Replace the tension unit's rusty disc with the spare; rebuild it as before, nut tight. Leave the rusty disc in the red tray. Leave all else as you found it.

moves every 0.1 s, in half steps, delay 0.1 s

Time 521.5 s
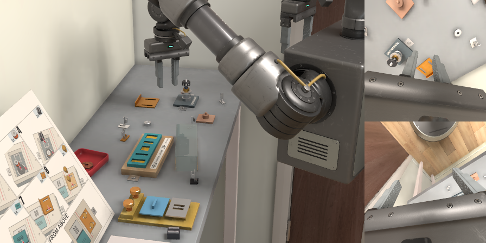C526 R570630638500600500439500421110e625539672 L482655630500600500408500462031e481569568

L450520426e462506434
L463514446e474504452
L477510466e486504471
L490504487
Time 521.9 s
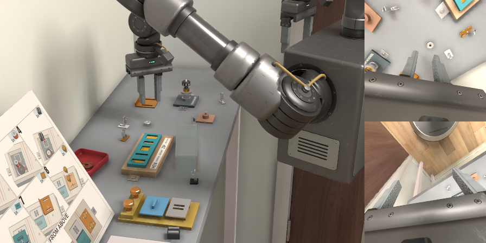C526 R570630638500600500439500421110e625539672 L472659614500600500408500462031e473570554

hold
L500498500
hold
hold
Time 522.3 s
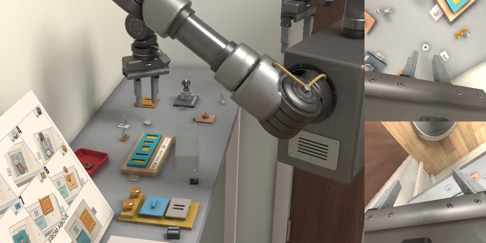C526 R570630638500600500439500421110e625539672 L470660613500600500408500462031e472570553

hold
L500510500
L500524500
L500542500
L500554500
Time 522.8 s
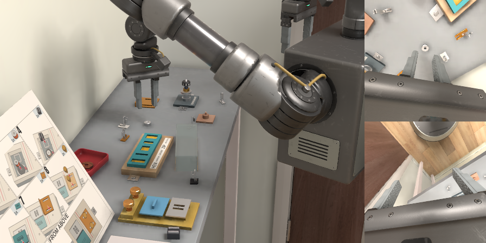C526 R570630638500600500439500421110e625539672 L470662613500600500408500462031e471572553

L500550500
L500536500
L502524499
L502516499
